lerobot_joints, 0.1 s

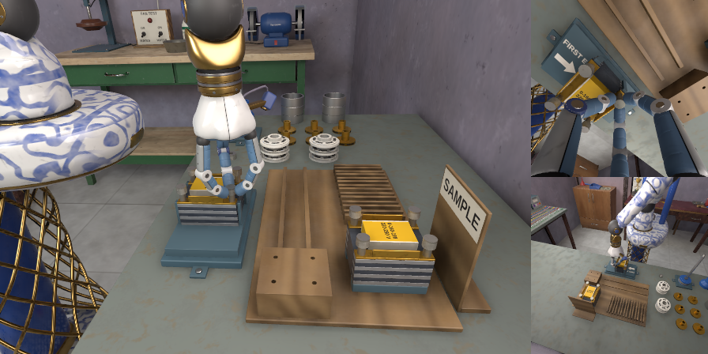R joints -24 46 -51 120 56 43 7, 438 -115 92, 0 2 -100, 33 -94 -1, 12, tips 0 -14 146, 13 7 146, -12 7 146. Torso joints 576. Base. Camera 541 -579 355, -9 88 -47, 100 8 -3
{"j1.pos": -23.7, "j2.pos": 45.5, "j3.pos": -50.9, "j4.pos": 119.5, "j5.pos": 55.8, "j6.pos": 43.3, "j7.pos": 6.6, "grip.pos": 9, "thumb_x.pos": 0.0, "thumb_y.pos": -14.3, "thumb_z.pos": 146.2, "index_x.pos": 12.9, "index_y.pos": 7.1, "index_z.pos": 146.2, "middle_x.pos": -11.8, "middle_y.pos": 7.0, "middle_z.pos": 146.3, "t1.pos": 576.0, "forward.pos": 0.0, "left.pos": 0.0, "turn_left.pos": 0.0}

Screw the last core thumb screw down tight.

{"j1.pos": -23.2, "j2.pos": 45.9, "j3.pos": -50.9, "j4.pos": 119.1, "j5.pos": 55.9, "j6.pos": 43.6, "j7.pos": 7.2, "grip.pos": 0, "thumb_x.pos": 0.0, "thumb_y.pos": 2.2, "thumb_z.pos": 137.3, "index_x.pos": -8.7, "index_y.pos": -5.0, "index_z.pos": 132.3, "middle_x.pos": 8.7, "middle_y.pos": -4.6, "middle_z.pos": 132.3, "t1.pos": 575.9, "forward.pos": -0.1, "left.pos": -0.1, "turn_left.pos": 0.0}
